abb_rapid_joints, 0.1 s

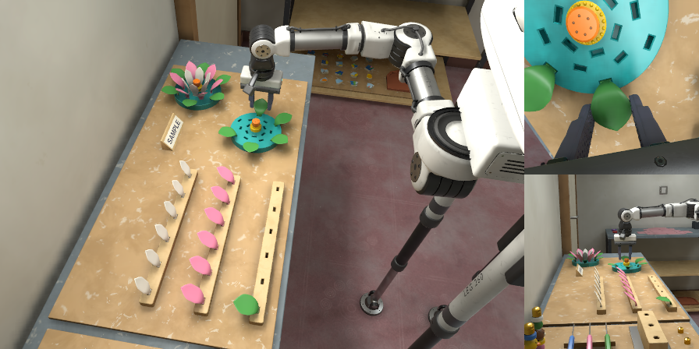R joints 86 98 -93 97 92 -87 101, 657 -346 853, 0 -10 -100, 100 -1 0, 42. Torso joints 567. Base. Camera 534 580 1652, 7 -63 -77, -99 -16 4
MoveAbsJ [86.4,97.7,-92.8,97.2,91.8,-87.5,101.4], vmax, fine, tool0;
g_MoveTo 42.2;
Set_torso [567.5];
Set_base [0.0,0.0,0.0];

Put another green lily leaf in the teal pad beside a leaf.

MoveAbsJ [86.4,97.7,-92.8,97.2,91.9,-87.5,101.4], vmax, fine, tool0;
g_MoveTo 56.2;
Set_base [0.0,-0.1,0.0];
